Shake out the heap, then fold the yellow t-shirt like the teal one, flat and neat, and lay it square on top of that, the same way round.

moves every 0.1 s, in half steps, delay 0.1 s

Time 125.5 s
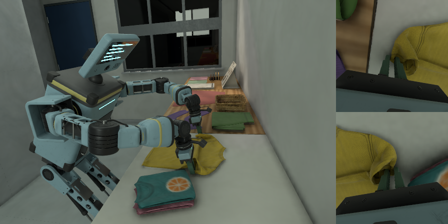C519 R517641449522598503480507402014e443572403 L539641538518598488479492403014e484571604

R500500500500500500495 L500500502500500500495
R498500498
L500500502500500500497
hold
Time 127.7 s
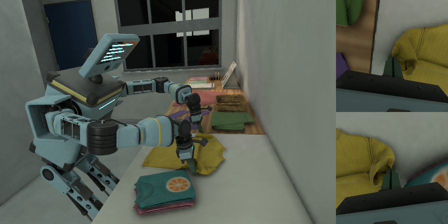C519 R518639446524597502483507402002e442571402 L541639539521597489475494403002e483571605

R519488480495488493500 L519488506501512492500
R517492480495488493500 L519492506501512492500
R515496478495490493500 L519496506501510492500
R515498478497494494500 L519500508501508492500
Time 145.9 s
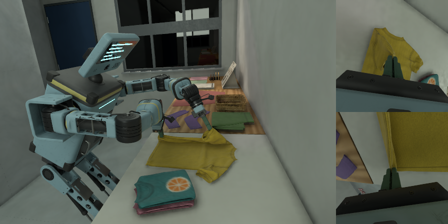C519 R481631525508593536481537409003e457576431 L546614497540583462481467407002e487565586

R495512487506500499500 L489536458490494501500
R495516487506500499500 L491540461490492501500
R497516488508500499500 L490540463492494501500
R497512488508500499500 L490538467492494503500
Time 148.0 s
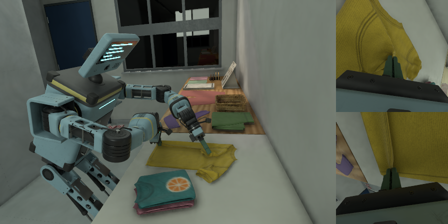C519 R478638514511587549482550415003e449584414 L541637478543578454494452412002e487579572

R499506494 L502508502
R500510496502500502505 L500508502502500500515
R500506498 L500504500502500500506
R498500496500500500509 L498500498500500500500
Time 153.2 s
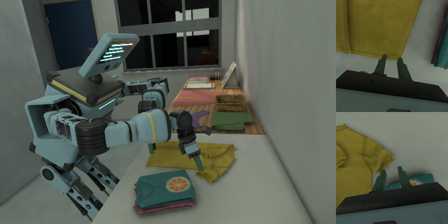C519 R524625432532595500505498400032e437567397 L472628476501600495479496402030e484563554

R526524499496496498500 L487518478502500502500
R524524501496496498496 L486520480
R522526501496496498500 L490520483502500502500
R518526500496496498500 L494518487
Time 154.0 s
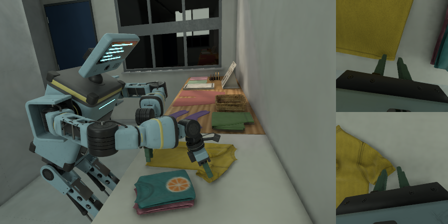C519 R532633432535594498509494401028e443572403 L468634470499600497479497402030e481568546

R498514500 L500512500
R496528502 L500526500
R496528502 L498528500
R498520502 L500520500498500500500
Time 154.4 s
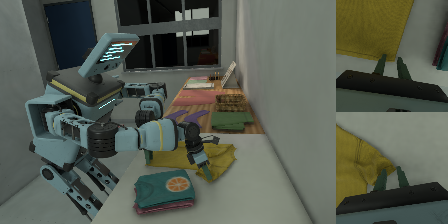C519 R531637432534594498509494401028e443574403 L468638470499600497479497402030e481569546

R500514500 L500514500
R500512500 L500510500
R500508500 L500508500
R500506500 L500506500
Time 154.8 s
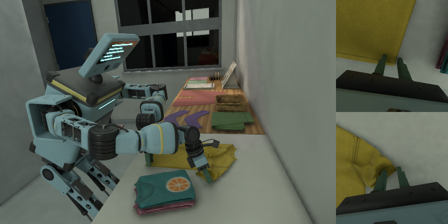C519 R531640432535594498509494401028e443575403 L468641470499600496479496402030e481571546

L500504500
R500502500
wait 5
R500500502500502500495 L500502500500500500495
hold
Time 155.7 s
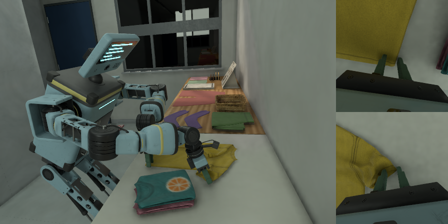C519 R531641432535594498509494401028e443576403 L468641470499600496479496402030e481572546

R502500502 L502502502
hold
R500500500500500500496 L500502502500500500495
R500500502 L500502502
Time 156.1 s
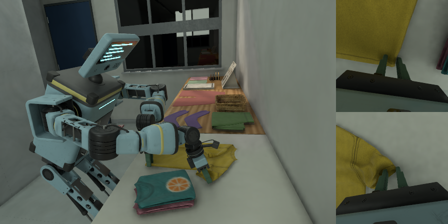C519 R531641432535594497508494401023e443576403 L468641470499600496479496402025e481572546

R500500502500500500495 L502502504500500500495
R502500502 L501502506e502492502
R502500502500500500496 L501502506500500500495
R502500502 L501502508
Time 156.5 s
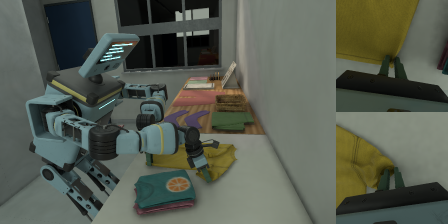C519 R531641433535594498508494401014e443576403 L468641471499600496479496402015e481571547

R502500504500500500497 L501502506500500500497
L503502506
R500502502500500500495 L501502506500500500495
L501502506
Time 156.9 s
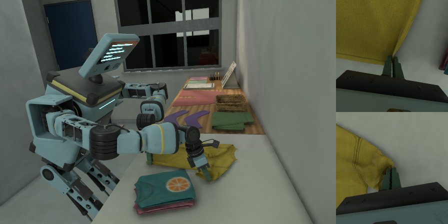C519 R532641433535594498508494401003e443576404 L469641472499600496479496402005e482571548

R500500502
hold
L500502502
L500500502
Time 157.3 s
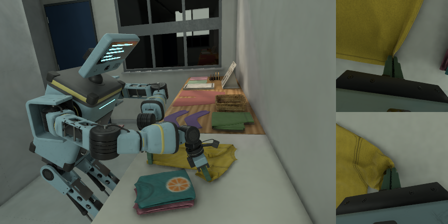C519 R531641434535594498508494401001e443576404 L469641473500600496479496402002e482570549

R502498502
L500498500
R500498500
hold
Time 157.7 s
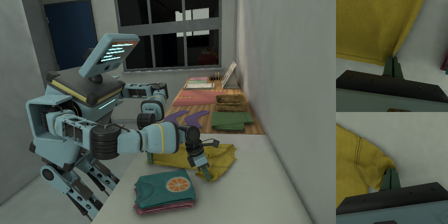C519 R532641434535594498508494401001e444576404 L469641473499600497479497402002e482570549

hold
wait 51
R500494502
R500488502
R502486502500498500500
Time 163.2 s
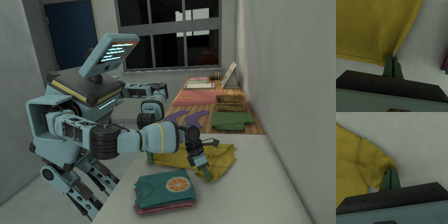C519 R532640434535594498509494401001e443575404 L469641473499600497479496402002e482570549

R502486502
R500486502
R500486504
hold
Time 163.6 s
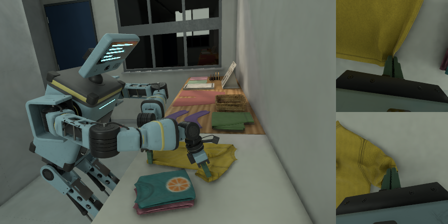C519 R532637434535594498509494401001e443574404 L469641473499600497479496402002e482570549

hold
hold
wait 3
R500506496502500502514
R499514494502500504506
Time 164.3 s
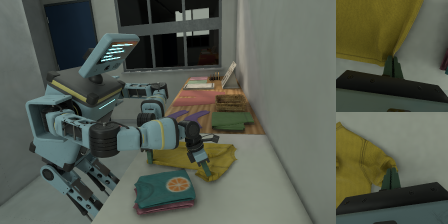C519 R532636435535594498509494401001e443574404 L469641473499600497479496402002e482570549

R499514494501500506500
R500508496501500506500
R500502498500500504508
R498500498500502504516
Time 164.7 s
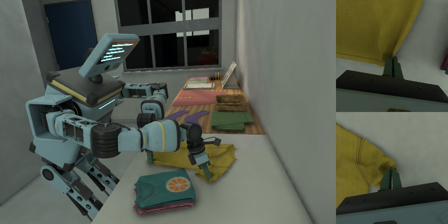C519 R532638433531595499509496401005e444575405 L469641473499600497479496402002e482570549

R498496496500502504500
R500494498500502504510
R500494498499502506500
R500494498501502506500
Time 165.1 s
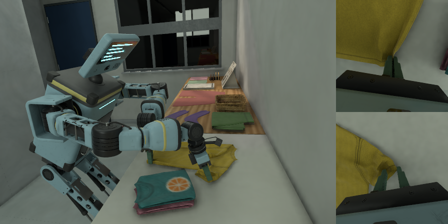C519 R531638433528596498508496400030e445574406 L469641473499600497479496402002e482570549

R498494496501502506500
R498496496501502506500
R499496494501502506500
R499496494501502506500
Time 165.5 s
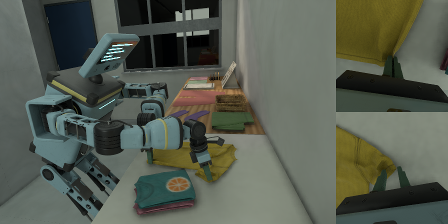C519 R531637432523597499507497400030e446574408 L469641473499600497479496402002e482570549

R498496496
hold
hold
hold
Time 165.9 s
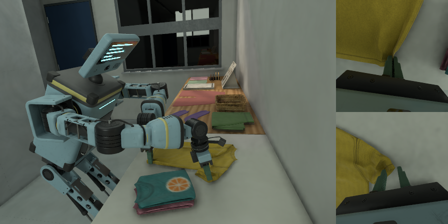C519 R531636431521598499506498400030e447573408 L469641473499600497479496402002e482570549

R504512502
R505520505
R503522504
R504516502
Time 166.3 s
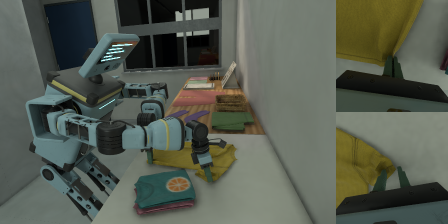C519 R532639432521598499506498400030e448575410 L469641473499600497479496402002e482570549

R502512500
R500508500
R500506500
R500504500
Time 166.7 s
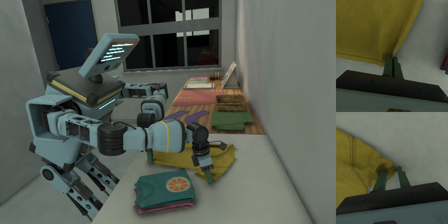C519 R532641432521598499506498400030e448576410 L469641473499600496479496402002e482570549

R500504500
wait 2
R500504500500498498500
R500504500500498498495
hold
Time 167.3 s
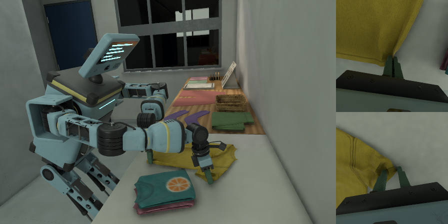C519 R532641432522598499507498400030e448576410 L469641473499600496479496402002e482570549

hold
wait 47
R500504500500500500495
hold
hold
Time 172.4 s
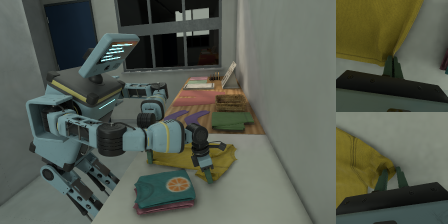C519 R532641432522598500507498400020e447576410 L469641473499600496479496402002e482570549

R500504500
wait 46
R500504500500500500495
hold
R502504502500500500492
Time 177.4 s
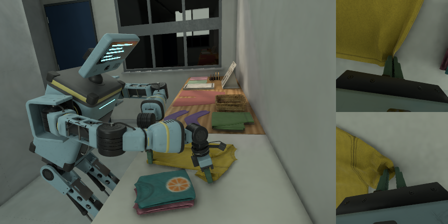C519 R532641433522598500507498400015e447576410 L469641473499600496479496402002e482570549

hold
R502504502498500500497
hold
R500504502
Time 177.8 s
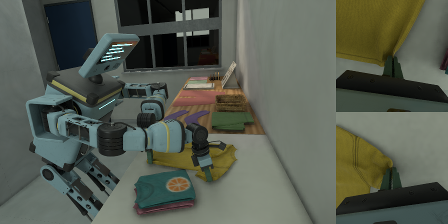C519 R532641433522598499507498400005e448576410 L469641473500600496479496402002e482570549

R500504502500500500495
hold
R502504502
hold
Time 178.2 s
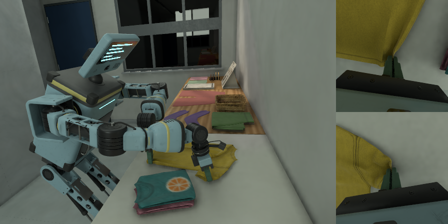C519 R532641433522598499507498400003e448576410 L469641473499600496479496402002e482570549

R500502502
hold
R500500500
hold
R500498500
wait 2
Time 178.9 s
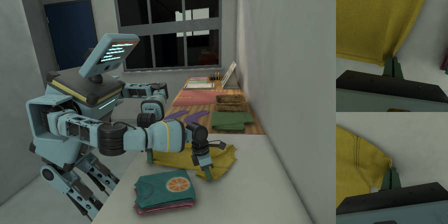C519 R532641434522598499507498400003e448576410 L469641473499600497479496402002e482570549

hold
R503484508502502500500 L502494504498500502500
R504466517502506498500 L501488508496502502500
R505458523502506496500 L503484510496502502500
